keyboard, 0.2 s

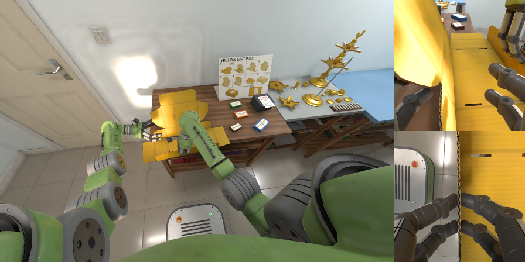R -80 670 334, -20 98 -6, -25 1 97, 0, tips 18 -6 146, 18 6 146, -18 6 145, -18 -7 145. L -221 642 452, 96 26 14, 14 0 -99, 73, tips 18 41 147, 18 -48 147, -18 -42 147, -18 41 147. Base. Head -8 55. Camera 1515, 0 82 57, 100 0 0

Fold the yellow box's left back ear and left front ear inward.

L> a1 f14 s5 j4 z2
